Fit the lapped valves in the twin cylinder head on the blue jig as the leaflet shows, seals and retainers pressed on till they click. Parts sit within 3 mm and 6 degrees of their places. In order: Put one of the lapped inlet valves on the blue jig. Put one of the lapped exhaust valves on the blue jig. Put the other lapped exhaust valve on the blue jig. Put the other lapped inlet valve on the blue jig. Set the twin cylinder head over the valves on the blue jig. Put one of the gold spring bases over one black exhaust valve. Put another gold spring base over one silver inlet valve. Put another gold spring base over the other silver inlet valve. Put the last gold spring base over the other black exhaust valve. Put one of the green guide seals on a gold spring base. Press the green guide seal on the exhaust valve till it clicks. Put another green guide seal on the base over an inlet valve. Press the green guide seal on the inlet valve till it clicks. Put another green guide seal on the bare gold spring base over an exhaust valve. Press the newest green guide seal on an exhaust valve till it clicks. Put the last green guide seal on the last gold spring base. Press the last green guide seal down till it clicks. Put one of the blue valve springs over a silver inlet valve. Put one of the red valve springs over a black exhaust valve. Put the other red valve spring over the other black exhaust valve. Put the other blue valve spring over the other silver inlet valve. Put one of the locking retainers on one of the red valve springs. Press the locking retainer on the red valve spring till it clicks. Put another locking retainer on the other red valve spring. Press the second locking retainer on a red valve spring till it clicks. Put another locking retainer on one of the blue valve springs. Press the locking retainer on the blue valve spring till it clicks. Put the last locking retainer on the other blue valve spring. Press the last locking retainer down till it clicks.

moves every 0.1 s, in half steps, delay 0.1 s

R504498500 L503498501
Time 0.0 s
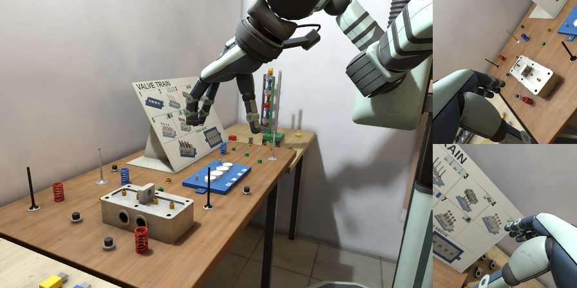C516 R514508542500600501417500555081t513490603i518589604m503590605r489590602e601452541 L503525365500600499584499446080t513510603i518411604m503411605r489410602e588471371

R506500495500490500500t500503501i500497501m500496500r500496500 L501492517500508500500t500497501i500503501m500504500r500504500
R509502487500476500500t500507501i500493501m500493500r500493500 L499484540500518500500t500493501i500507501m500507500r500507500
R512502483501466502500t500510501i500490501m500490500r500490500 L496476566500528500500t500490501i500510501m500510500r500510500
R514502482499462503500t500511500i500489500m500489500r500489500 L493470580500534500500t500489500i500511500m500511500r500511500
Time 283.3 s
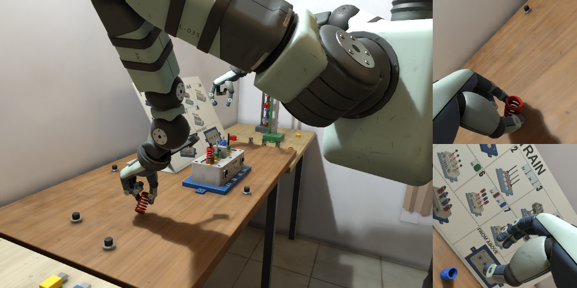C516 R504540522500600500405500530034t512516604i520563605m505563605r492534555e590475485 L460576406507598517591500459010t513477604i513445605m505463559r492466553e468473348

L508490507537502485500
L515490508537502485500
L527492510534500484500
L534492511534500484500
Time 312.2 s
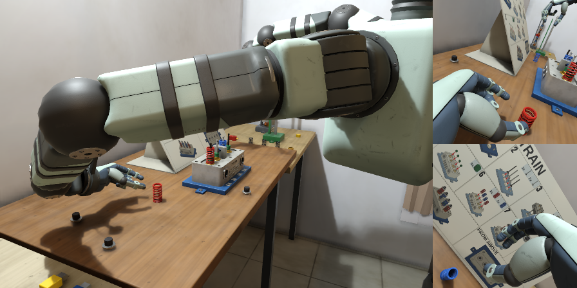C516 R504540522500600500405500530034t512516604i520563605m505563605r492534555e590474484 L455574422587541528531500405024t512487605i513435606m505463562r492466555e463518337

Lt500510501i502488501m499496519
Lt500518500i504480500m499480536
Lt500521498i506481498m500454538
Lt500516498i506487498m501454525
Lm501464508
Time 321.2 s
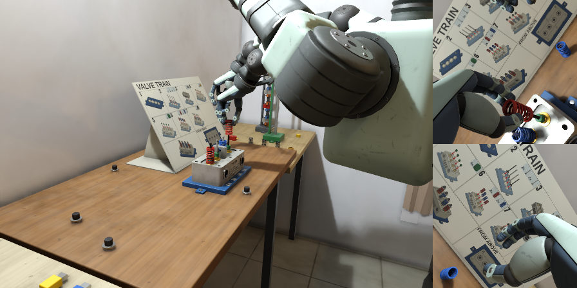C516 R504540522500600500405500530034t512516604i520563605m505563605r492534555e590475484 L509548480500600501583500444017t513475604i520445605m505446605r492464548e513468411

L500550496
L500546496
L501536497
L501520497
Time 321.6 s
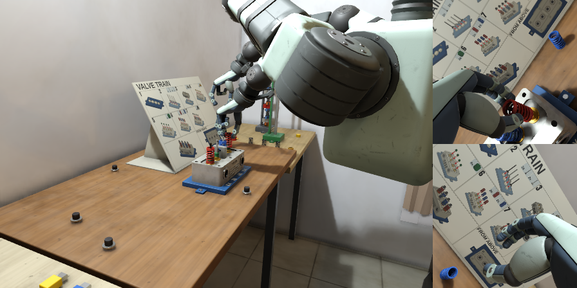C516 R504540522500600500405500530034t512516604i520563605m505563605r492534555e590475484 L509558480500600500583500444017t513475604i520445605m505446605r492464548e513473414

hold
L498500496
hold
Lt501496499m500502499
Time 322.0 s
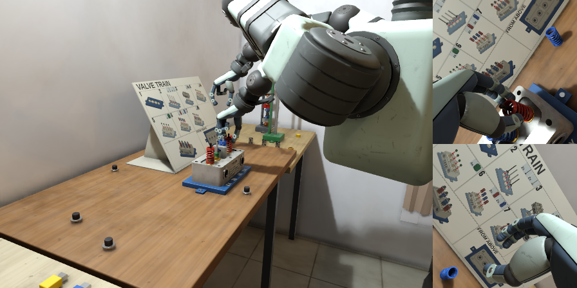C516 R504540522500600500405500530034t512516604i520563605m505563605r492534555e590474484 L510561480500600501583501444017t513476604i520446605m505446605r492464548e513475415

Lt500498500i500501500m500501500
Lt500501500i500499500m500499500
hold
Lt500501500i500498500m500498500
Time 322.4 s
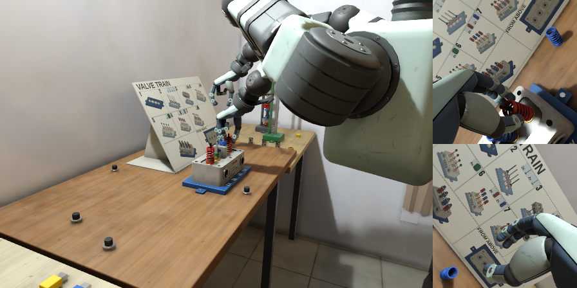C516 R504540522500600500405500530034t512516604i520563605m505563605r492534555e590475484 L509561480500600501583501444018t513477604i520445605m505446605r492464548e513475415

hold
Lt500503500i500497500m500497500
Li500497500m500497500
Li500497500m500497500r500501502
Lr500501504
R501502497 L501494497t500501500r500501505
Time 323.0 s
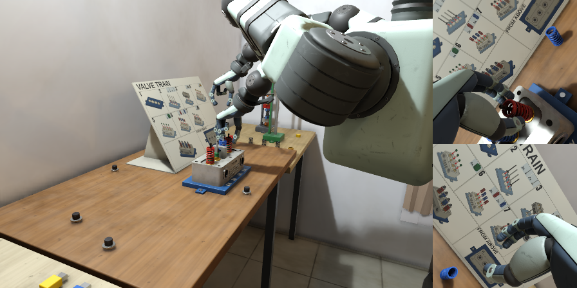C516 R504540522500600500405500530034t512516604i520563605m505563605r492534555e590475484 L509561480500600501583500444026t513480604i520441605m505441605r492465549e513475415

R504518498 L501470497r500501505
R508540498 L497444493
R511562499 L477434469500504500500e467458462
R510578502502502499500 L455438446500510500500t500499500i500501500m500501500r500500501
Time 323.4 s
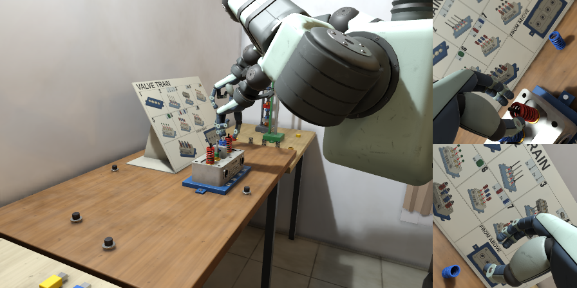C516 R505545522500600500405500530034t512516604i520563605m505563605r492534555e590476485 L509555480500600501583501444027t513481604i520440605m505441605r492466554e513471413

R507586501 L435454427500512500500t500497500i500502500
R506584499500502500500 L426472418500510500500t500499500i500501500
R506568499500502500500 L424486414499510498500t500498500i500501500m500501500
R504548500 L427490415499510498500t500501500
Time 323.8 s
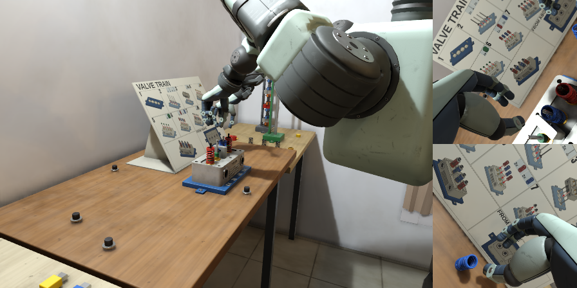C516 R507562523501600500405501531034t512516604i520563605m505563605r492534555e589485488 L497546466499600501579501438024t513479604i520442605m505441605r492466555e498461398

R501524497 L424492414500510500500e425498405
L424494414500510500500
L424498414500508500500m500499500
L424500414500508500500
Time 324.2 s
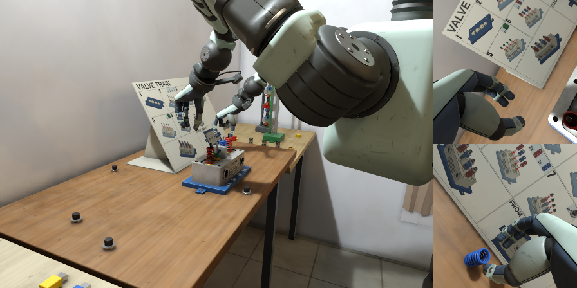C516 R507569523501600500405501531034t512516604i520563605m505563605r492534555e589489489 L478544446500600500573500432025t513480604i520442605m505442605r492466555e480460371

L425500416500510500500
L429500419500510500500
L441500431500508500500e471540405
L455500446
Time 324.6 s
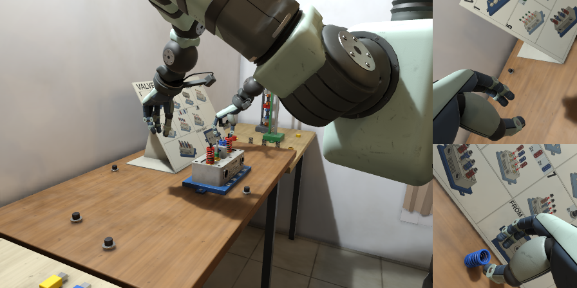C516 R507569523501600500405501531034t512516604i520563605m505563605r492534555e589489489 L464544431500600501569500428025t513480604i520442605m505441605r492466555e473464352

L476500472500502500500
L494500492
hold
hold
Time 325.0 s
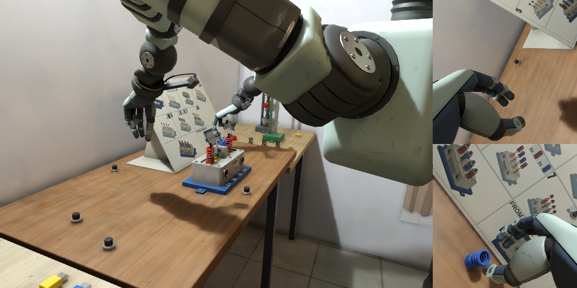C516 R507569523501600500405501531034t512516604i520563605m505563605r492534555e589489489 L457545424500600501567500426025t513480604i520442605m505441605r492466555e470469342

hold
hold
L501496497
L501496497
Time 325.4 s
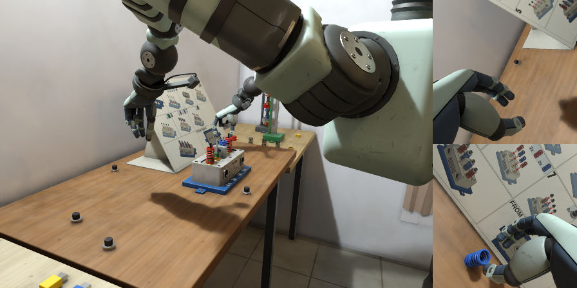C516 R507569523501600500405501531034t512516604i520563605m505563605r492534555e589489489 L458545424500600500568500426025t513480604i520442605m505441605r492466555e470469342

hold
hold
R504520498
R504540498
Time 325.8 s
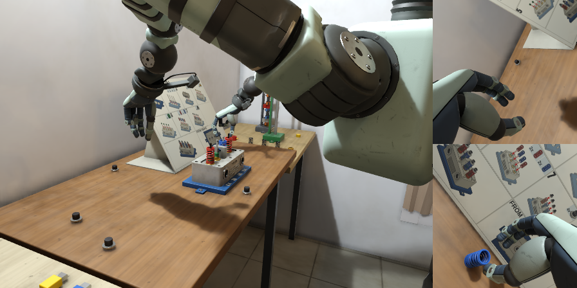C516 R507570523501600500405501532034t512516604i520563605m505563605r492534555e588489489 L457544424500600501568500426025t513480604i520442605m505441605r492466555e470469342

R504544498
R502532499501502502500
R501518497
R503506496
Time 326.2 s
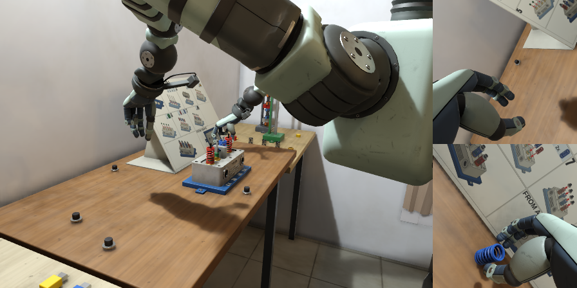C516 R507578523501600501405500532034t512516604i520563605m505563605r492534555e587493490 L457545424500600500568500426025t513480604i520442605m505441605r492466555e470469342

hold
Rt501502500i500499500m500499500
Rt501505500i500495500m500496500
hold
Rt500504500i500495500m500496500
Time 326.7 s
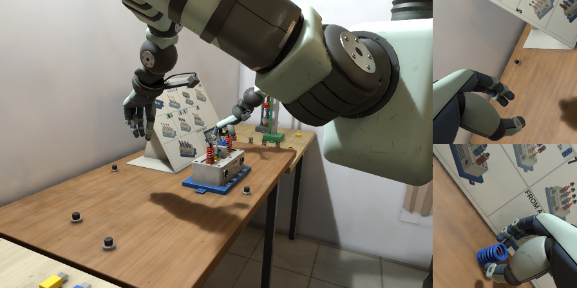C516 R507578523500600501405500532029t513519604i520560605m505561605r492534555e587494490 L457544424500600501568500426025t513480604i520442605m505441605r492466555e470469342

Rt500503500i500495500m500496500
Rt500501500i500499500m500498500
Rt500503500i500498500r500500499
R502498499t499500500m500499500r499500500
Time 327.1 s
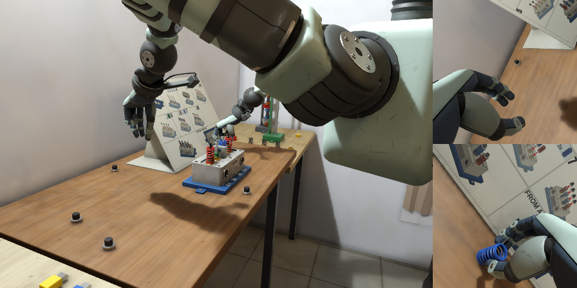C516 R507578523500600501405500532022t513522604i520556605m505557605r492534555e587494490 L457544424500600500568500426025t513480604i520442605m505441605r492466555e470469342

Rt499500500i500499500m501500500
Rt500504499i500498499m500497499r500500499
Rt500501500i500499500m500499500r500500501
Rt500502500
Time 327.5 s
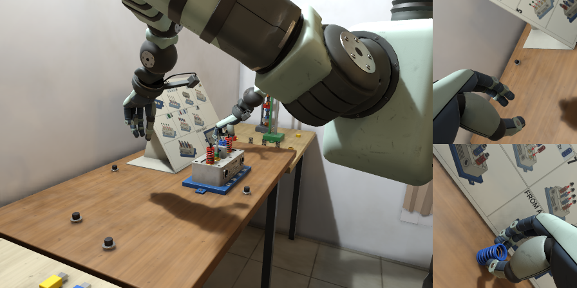C516 R507578523500600501405500532019t512523604i520555605m505556605r491534555e587494490 L457544424500600500568500426025t513480604i520442605m505441605r492466555e470469342

Rt500503499i499498500m500499500r500500499
Rm500499500r500500497
hold
R502496499t501503500m500499500r500500498
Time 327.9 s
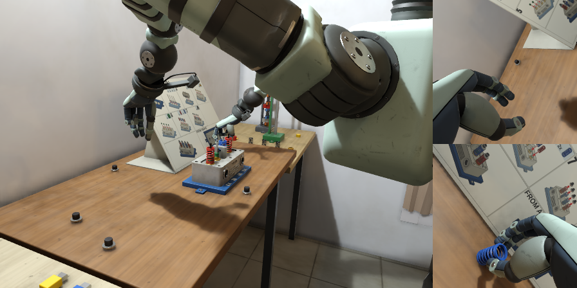C516 R507578523500600501405500532018t512524604i520555605m505555605r491534554e587494490 L457544424500600500568500426025t513480604i520442605m505441605r492466555e470469342

R501478497i500497500r500501498
R502458495t501504500
R500432482500498500500i500497499m500498499r500501498e514462496
R499416465t500505499i500496499m500497499e514452493
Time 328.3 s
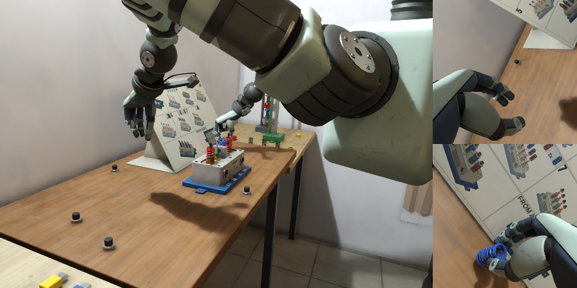C516 R507572522500600501405500532018t513524604i520554606m505555605r491535551e588491490 L457545424500600500568500426025t513480604i520442605m505441605r492466555e470469342

R497414442500498500500
R495426423500498500500t500506499
R493440410500498500500r500500499
R493452404i499496499
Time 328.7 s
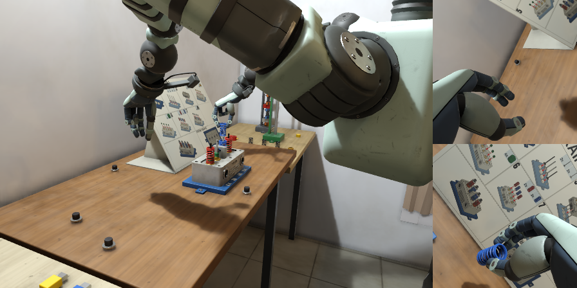C516 R506556509500600501405500531017t512524604i520554605m505554605r491535550e592479487 L458544424500600501568500426025t513480604i520442605m505441605r492466555e471469342

R490460399500498500500t501508498i499495499m500497499r500501499
R491466396500496500500r500501499
R491472396e481474478
R491474396t501507498r500500499e476476476
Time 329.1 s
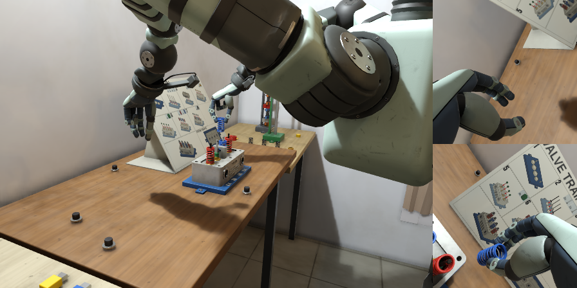C516 R503547485500600501404500529017t512525604i520554606m505554605r491536549e591469482 L457544424500600500568500426025t513480604i520442605m505441605r492466555e471469342

R492478393499498498500
R494484397
R494498417500498500500
R496510440
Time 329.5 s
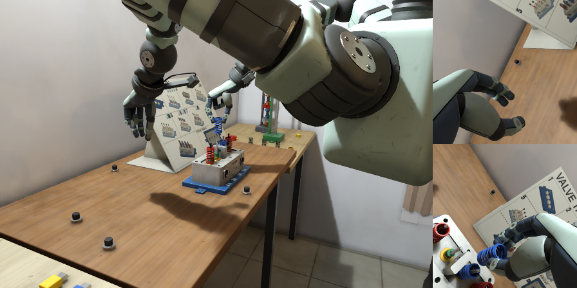C516 R501544466501600501404500528017t512525604i520553606m505554605r491535548e586464476 L457544423500600501568500426025t513480604i520442605m505441605r492466555e470469342

R499510470
hold
hold
hold
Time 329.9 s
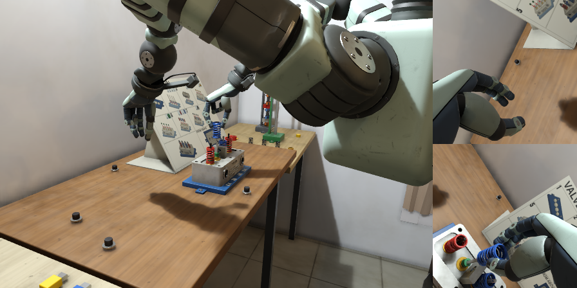C516 R501546460500600501404500528017t512525604i520553606m505554605r491535548e582463474 L457545424500600500568500426025t513480604i520442605m505441605r492466555e470469342

hold
hold
R504500498500498500500
R504504498
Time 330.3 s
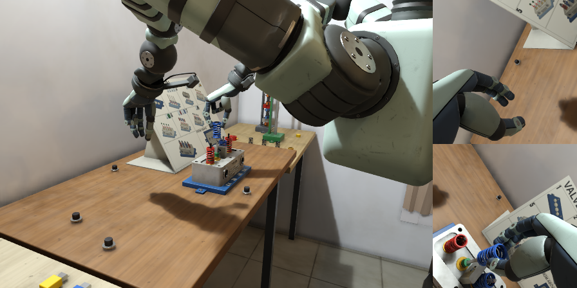C516 R501546460500600501404500527017t512525604i520553606m505554605r491535548e582463474 L457545423500600501568500426025t513480604i520442605m505441605r492466555e470469342

R504508498
R504512498
R504524500
R504536500
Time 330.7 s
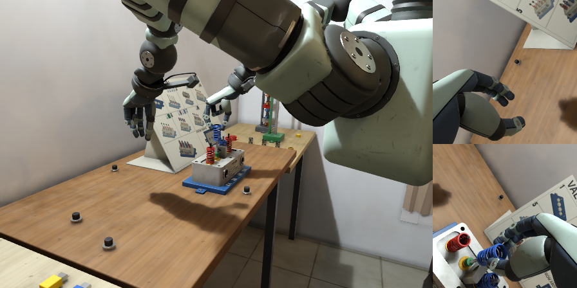C516 R501548460501600501404500527017t512525604i520553606m505554605r491535548e582464474 L457544424500600501568500426025t513480604i520442605m505441605r492466555e470469342

R503546501498500501500
R502548499
R504544500
R504534498 L504498498
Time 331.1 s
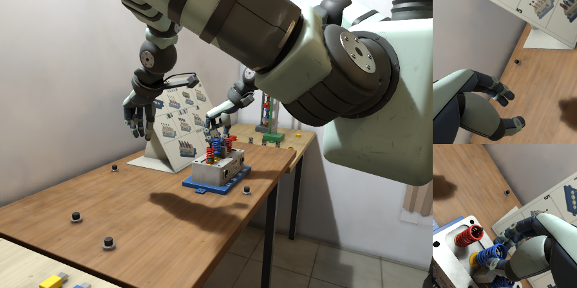C516 R501558460500600500404500527017t512524604i520553606m505554605r491535548e579469476 L457545424500600501568500426025t513480604i520442605m505441605r492466555e470469342

R504520498
R502506499
hold
hold
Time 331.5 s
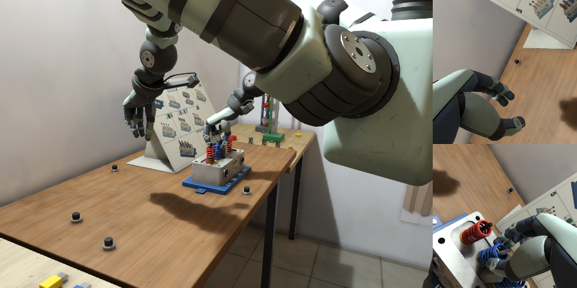C516 R501561460500600501404500527017t512524604i520553606m505554605r491535548e577472476 L458544423500600501568500426025t513480604i520442605m505441605r492466555e470469342

Rt502506499i499496499m500498500
Rt501502500i500499500m500499500
Rt500499500i500501500m500501500
hold
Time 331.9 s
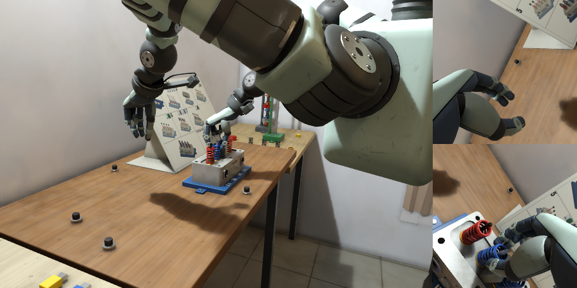C516 R501561460500600501404500527018t512524605i520553606m505554605r491535548e577472476 L457544423500600501568500426025t513480604i520442605m505441605r492466555e470469342

Rt500499500i500501500m500502500
Ri500501500
Rt500497500i500503500m500503500
Rt500496500i500504500m500504500
Ri500505500m500503500r500499501
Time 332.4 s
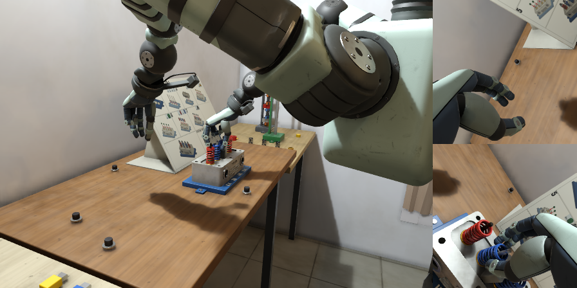C516 R501562460500600500404500527023t512521605i520556606m505557605r491535548e577472477 L457545423500600501568500426025t513480604i520442605m505441605r492466555e470469342

Rr500499504
Rr500499505
Rr500499505
R503494501t501500500r500499504
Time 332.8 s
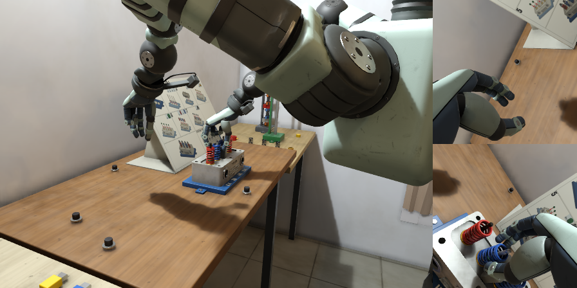C516 R501562460500600500404500527028t512519605i520560606m505559605r491534551e577472476 L457544423500600501568500426025t513480604i520442605m505441605r492466555e470469342

R504470500e509492500
R505446497500498500500
R511438490500486500500
R520446482500474500500t500502500i500498499m500499500
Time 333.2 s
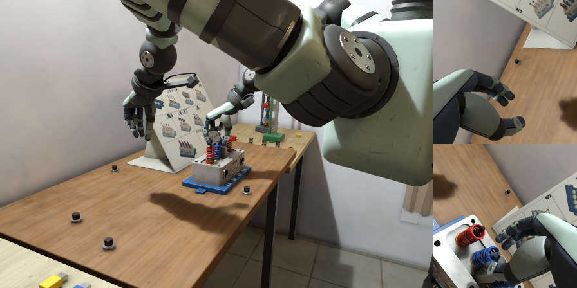C516 R501556460500600500404500526029t513519605i520560606m505559605r491533555e579469476 L457545423500600500568500426025t513480604i520442605m505441605r492466555e470469342

R534480469500466500500
R546518456500464500500
R554550446500464500500
R557568442500466500500
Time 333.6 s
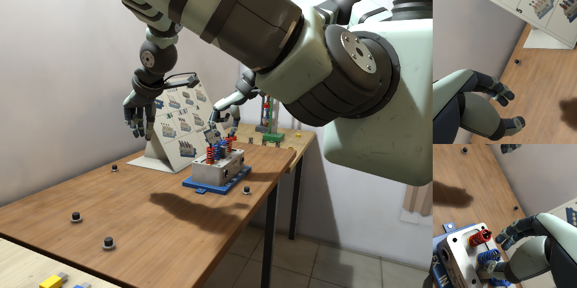C516 R507552454500600501400500504025t513520605i520558605m505559605r491533555e586466478 L458544423500600501568500426025t513480604i520442605m505441605r492466555e470469342

R558576444500468500500e495552527
R553578449500468500500e493560528
R539570462500472500500e490558522
R527556477500480500500
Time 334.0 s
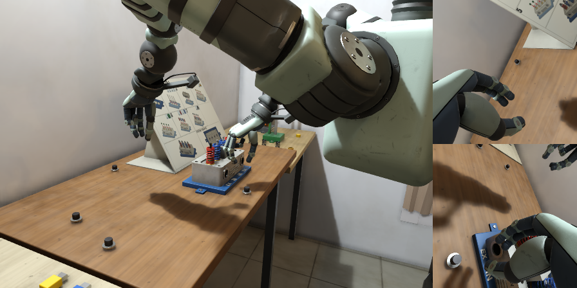C516 R520569441500600501403501477025t513521605i520558605m505559605r491533555e585479484 L457545423500600501568500426025t513480604i520442605m505441605r492466555e471469342

R513532490500488500500
R505510496
hold
hold
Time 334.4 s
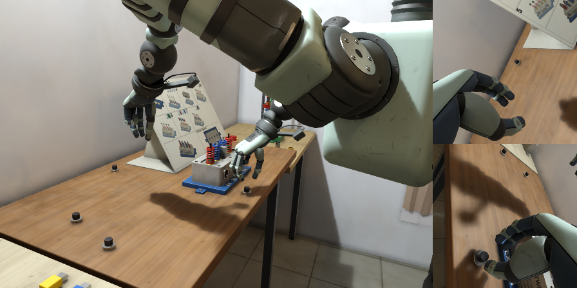C516 R522575439501600501405501469025t513521605i520558605m505559605r491533555e585482485 L457544423500600501568500426025t513480604i520442605m505441605r492466555e471469342

R502518499
R503536501498502501500
R503538501
R501530502500502500500
